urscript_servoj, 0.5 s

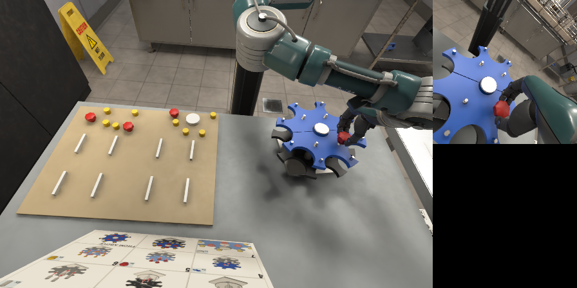R joints 76 6 -82 59 105 -99 -108, 518 70 166, 8 -2 -100, -95 30 -8, 27, tips 15 26 124, 24 68 125, 7 67 125, -10 43 55, -22 42 51. Torso joints 821. Base. Camera 808 -357 611, -58 13 -81, 17 98 4
servoj([1.3300, 0.1116, -1.4257, 1.0358, 1.8389, -1.7327, -1.8879])
rq_move(184)
set_thumb([0.015, 0.026, 0.124])
set_index([0.024, 0.068, 0.125])
set_middle([0.007, 0.067, 0.125])
set_ring([-0.010, 0.043, 0.055])
set_little([-0.022, 0.042, 0.051])
set_torso([0.821])
set_base([0.000, 0.000, 0.0000])

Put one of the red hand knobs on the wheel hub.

servoj([1.3180, 0.1108, -1.4289, 1.0300, 1.8278, -1.7244, -1.8961])
rq_move(224)
set_thumb([0.016, 0.046, 0.118])
set_index([0.023, 0.059, 0.122])
set_middle([0.006, 0.056, 0.121])
set_ring([-0.010, 0.044, 0.055])
set_little([-0.021, 0.041, 0.051])
set_base([0.000, 0.000, -0.0001])
